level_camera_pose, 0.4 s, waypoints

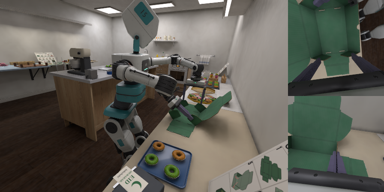R 324 415 755, 72 57 -41, -49 0 -87, 2. L 403 378 974, -1 100 0, -87 -1 49, 127. Base. Camera 1290, 1 34 94, 100 -4 0
R581604439572557459451500413002 L601594494499600500413499549127 B500500500

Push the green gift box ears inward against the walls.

R581604439572556459451500413000 L602596493500600500413501549128
